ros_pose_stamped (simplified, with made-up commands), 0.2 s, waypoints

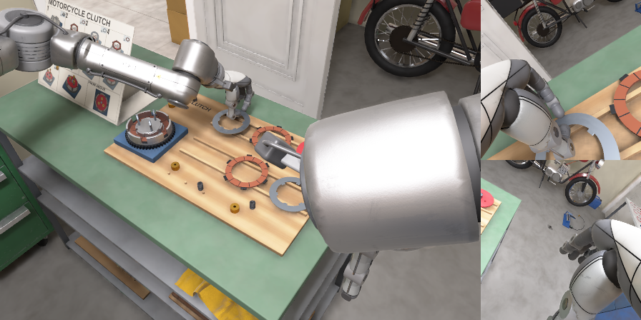R 536 -318 303, 0 0 -100, 100 0 0, 104, tips 9 -10 133, 25 112 135, 7 113 135, -11 113 131. L 794 225 37, 5 -9 -99, -97 -22 -3, 2, tips 17 -37 122, 19 -63 123, 7 -47 75, -11 -45 66. Camera 283 -392 659, 45 55 -71, 76 -65 -2
right_pose: {position: {x: 0.5357, y: -0.3180, z: 0.3033}, orientation: {x: -0.707, y: -0.707, z: -0.001, w: 0.001}}
right_gripper: {position: 0.1037}
right_thumb: {thumb_x: 0.0088, thumb_y: -0.0100, thumb_z: 0.1331}
right_index: {index_x: 0.0249, index_y: 0.1122, index_z: 0.1349}
right_middle: {middle_x: 0.0065, middle_y: 0.1127, middle_z: 0.1353}
right_ring: {ring_x: -0.0114, ring_y: 0.1131, ring_z: 0.1313}
left_pose: {position: {x: 0.7943, y: 0.2250, z: 0.0374}, orientation: {x: 0.780, y: -0.624, z: 0.050, w: 0.018}}
left_gripper: {position: 0.0025}
left_thumb: {thumb_x: 0.0174, thumb_y: -0.0366, thumb_z: 0.1223}
left_index: {index_x: 0.0191, index_y: -0.0633, index_z: 0.1229}
left_middle: {middle_x: 0.0068, middle_y: -0.0472, middle_z: 0.0746}
left_ring: {ring_x: -0.0110, ring_y: -0.0446, ring_z: 0.0659}

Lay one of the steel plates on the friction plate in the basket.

right_pose: {position: {x: 0.5353, y: -0.3180, z: 0.3036}, orientation: {x: -0.707, y: -0.707, z: -0.001, w: 0.000}}
left_pose: {position: {x: 0.7801, y: 0.2310, z: 0.0684}, orientation: {x: 0.765, y: -0.641, z: 0.053, w: 0.011}}
left_gripper: {position: 0.0000}
left_thumb: {thumb_x: 0.0173, thumb_y: -0.0409, thumb_z: 0.1211}
left_index: {index_x: 0.0196, index_y: -0.0600, index_z: 0.1216}
left_middle: {middle_x: 0.0068, middle_y: -0.0472, middle_z: 0.0745}
left_ring: {ring_x: -0.0110, ring_y: -0.0446, ring_z: 0.0665}
